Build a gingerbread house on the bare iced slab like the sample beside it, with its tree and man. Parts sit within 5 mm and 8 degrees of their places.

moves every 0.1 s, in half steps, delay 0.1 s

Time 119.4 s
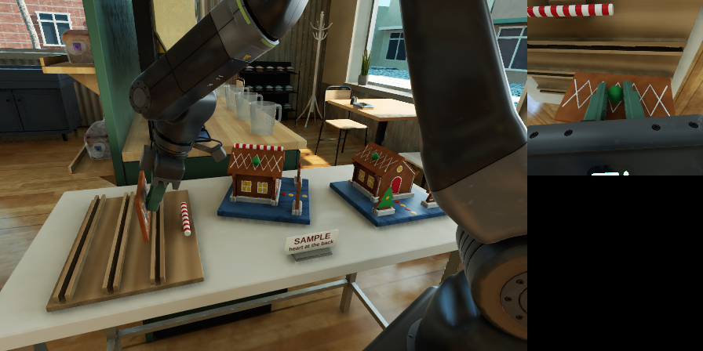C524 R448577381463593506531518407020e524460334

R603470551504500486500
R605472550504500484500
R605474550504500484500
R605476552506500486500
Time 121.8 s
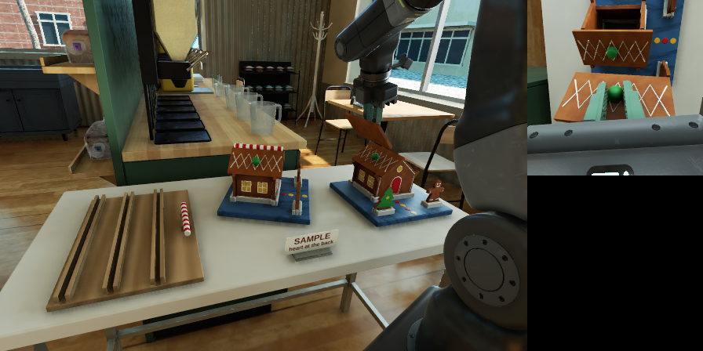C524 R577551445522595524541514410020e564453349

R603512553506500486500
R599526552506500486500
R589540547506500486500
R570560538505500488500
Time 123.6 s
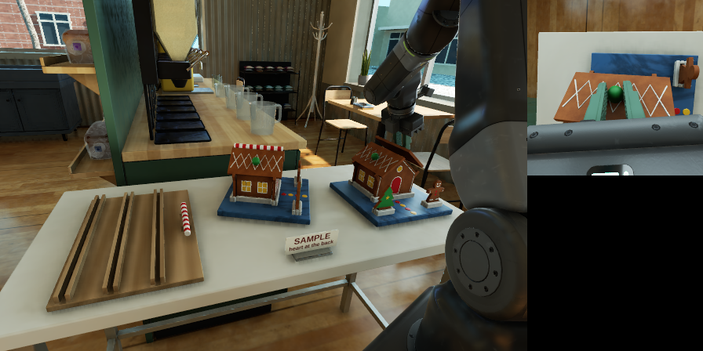C524 R607571461535589529543512410020e572464371

R499500498
R499504498500498500500
R499508496
R499510496
R499510496
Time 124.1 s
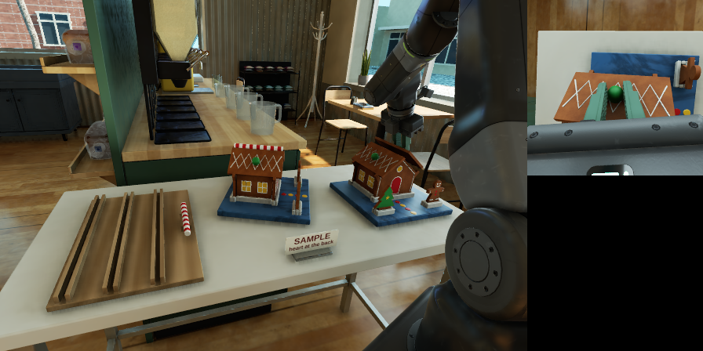C524 R607572461535589529544512411020e572464372

R499510498
R499510498
R499510498
R499506496
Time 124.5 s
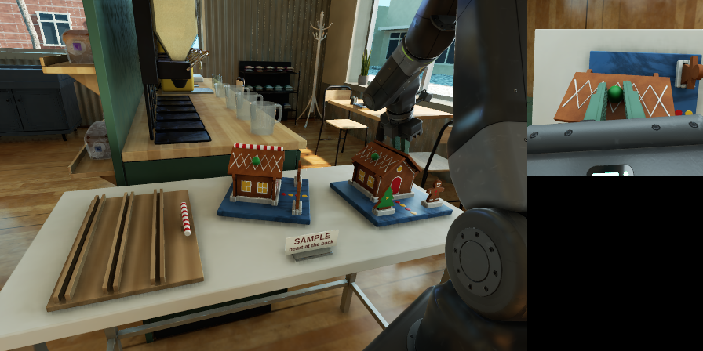C524 R607574461535589529544512411020e572465373

hold
hold
hold
R499498498502498499513
hold
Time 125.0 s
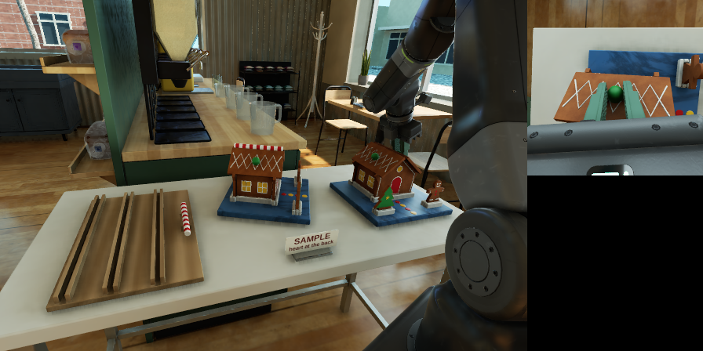C524 R607575461535589529544512411020e572466374

R501498498500500500500
hold
R499498498
hold
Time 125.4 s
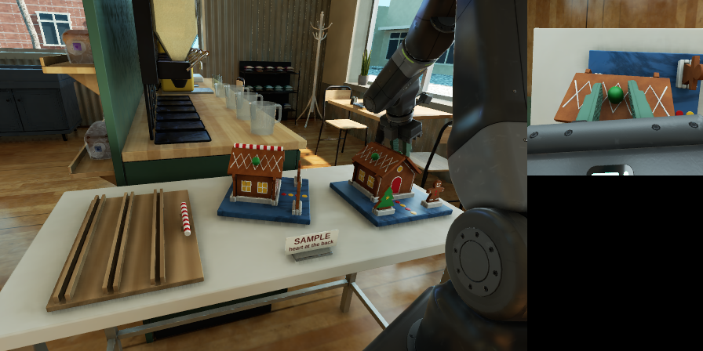C524 R607575461535589530544512411033e572466374

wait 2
R499478498500500500496
R499460496
R489448493500498500500
R478448490498494499500
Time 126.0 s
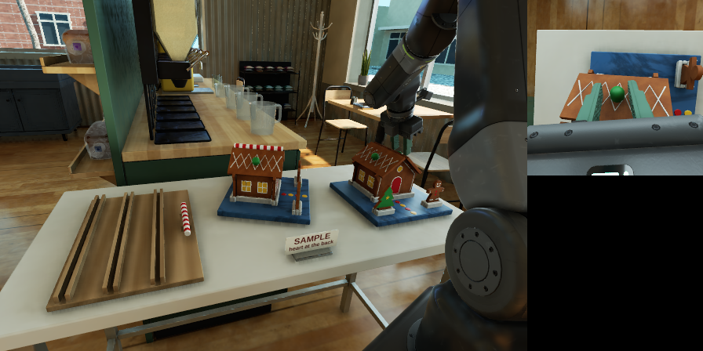C524 R607570461535589530544512411029e572463370

R451456481498488499500
R424472470496480501500
R403486462494474502500
R396496458492474500500
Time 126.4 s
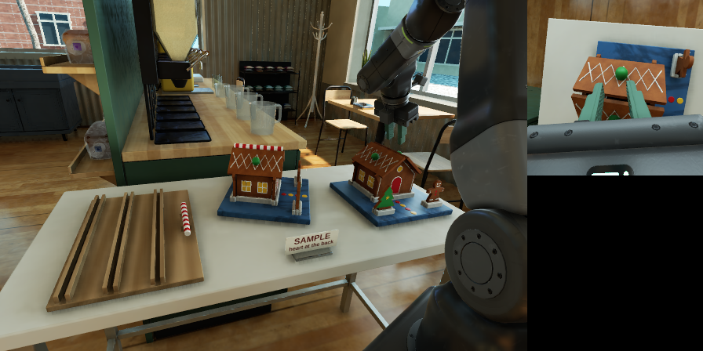C524 R594563456531590531554510416029e567458361

R394504459492474500500
R394510459494472502500
R394512459494472502500
R394514459494472502500
